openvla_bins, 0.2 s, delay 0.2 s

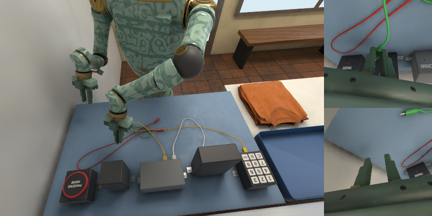R -377 -39 763, -14 85 50, 92 31 -26, 28. L -192 138 675, -12 86 49, 94 26 -23, 11. Base. Camera 709, -2 -59 -80

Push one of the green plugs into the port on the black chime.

128 128 128 128 128 128 65 137 141 121 126 111 105 0 128 128 128
